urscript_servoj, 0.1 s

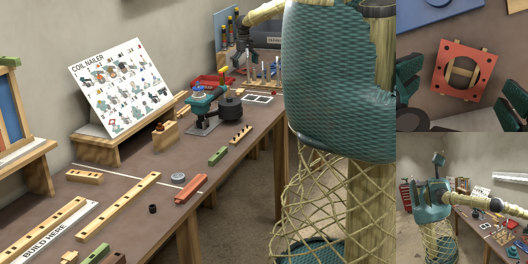R joints 97 50 50 55 115 65 -160, 866 -652 44, 0 1 -100, 38 92 1, 109. Torso joints 655. Base. Camera -645 1409 845, 62 -67 -42, -76 -65 -9
servoj([1.6930, 0.8777, 0.8780, 0.9658, 2.0115, 1.1383, -2.7869])
rq_move(6)
set_torso([0.655])
set_base([0.000, 0.000, 0.0000])

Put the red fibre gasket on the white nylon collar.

servoj([1.6871, 0.8773, 0.8791, 0.9645, 2.0119, 1.1343, -2.7922])
set_base([0.000, 0.000, 0.0001])
